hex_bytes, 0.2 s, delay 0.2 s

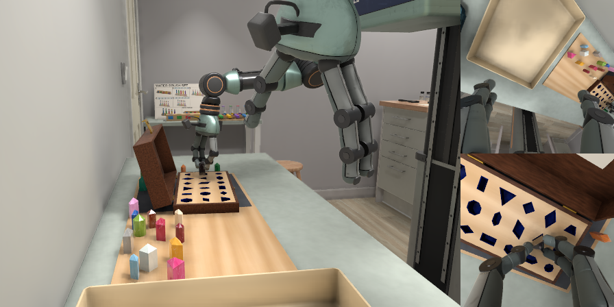R -78 268 1084, -11 99 -8, -58 1 82, 14, tips 0 -15 145, 12 17 146, -12 16 146. L 75 69 396, -4 97 26, -64 -22 74, 126, tips 0 75 145, 12 -74 147, -12 -74 147. Base. Camera 348, 0 21 98, 100 0 0

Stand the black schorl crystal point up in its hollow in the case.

7DE7F98647CC8097CDFFF800800800800800800800800800800800800800800800000800800800800800800800800800800800800
